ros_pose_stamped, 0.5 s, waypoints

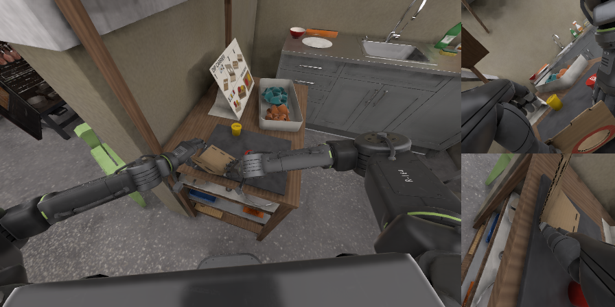R 426 -69 20, -3 -28 -96, 76 62 -20, 25, tips 47 87 63, 22 120 82, 3 130 84, -15 121 82, -34 105 70. L 469 83 137, 40 -33 -86, -66 54 -52, 61, tips 13 -2 105, 18 -76 105, 3 -76 105, -10 -76 102, -23 -75 92. Base. Head -4 53. Camera 126 -4 596, 60 -4 -80, -7 -100 0
right_pose: {position: {x: 0.4261, y: -0.0693, z: 0.0198}, orientation: {x: 0.413, y: 0.900, z: -0.134, w: 0.046}}
right_gripper: {position: 0.0255}
right_thumb: {thumb_x: 0.0466, thumb_y: 0.0870, thumb_z: 0.0626}
right_index: {index_x: 0.0225, index_y: 0.1203, index_z: 0.0816}
right_middle: {middle_x: 0.0032, middle_y: 0.1298, middle_z: 0.0844}
right_ring: {ring_x: -0.0150, ring_y: 0.1213, ring_z: 0.0815}
right_little: {little_x: -0.0337, little_y: 0.1047, little_z: 0.0700}
left_pose: {position: {x: 0.4691, y: 0.0832, z: 0.1374}, orientation: {x: -0.412, y: 0.871, z: -0.242, w: 0.115}}
left_gripper: {position: 0.0612}
left_thumb: {thumb_x: 0.0128, thumb_y: -0.0020, thumb_z: 0.1049}
left_index: {index_x: 0.0176, index_y: -0.0757, index_z: 0.1054}
left_middle: {middle_x: 0.0034, middle_y: -0.0759, middle_z: 0.1052}
left_ring: {ring_x: -0.0105, ring_y: -0.0763, ring_z: 0.1022}
left_little: {little_x: -0.0226, little_y: -0.0749, little_z: 0.0917}
base: {forward: 0.0000, left: 0.0000, turn_left: 0.000}
head: {pan: -0.070, tilt: 0.922}

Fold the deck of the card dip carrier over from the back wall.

right_pose: {position: {x: 0.4243, y: -0.0724, z: 0.0138}, orientation: {x: 0.410, y: 0.898, z: -0.153, w: 0.036}}
right_gripper: {position: 0.0105}
right_index: {index_x: 0.0222, index_y: 0.1190, index_z: 0.0831}
right_middle: {middle_x: 0.0093, middle_y: 0.1129, middle_z: 0.0994}
right_ring: {ring_x: -0.0151, ring_y: 0.1213, ring_z: 0.0815}
right_little: {little_x: -0.0334, little_y: 0.1045, little_z: 0.0696}
left_pose: {position: {x: 0.5498, y: 0.0166, z: 0.1290}, orientation: {x: -0.415, y: 0.879, z: -0.214, w: 0.101}}
left_gripper: {position: 0.0586}
left_thumb: {thumb_x: 0.0125, thumb_y: -0.0049, thumb_z: 0.1053}
left_index: {index_x: 0.0176, index_y: -0.0759, index_z: 0.1054}
left_middle: {middle_x: 0.0034, middle_y: -0.0761, middle_z: 0.1052}
left_ring: {ring_x: -0.0104, ring_y: -0.0765, ring_z: 0.1022}
left_little: {little_x: -0.0232, little_y: -0.0774, little_z: 0.0905}
base: {forward: -0.0001, left: -0.0001, turn_left: 0.000}
head: {pan: -0.068, tilt: 0.922}
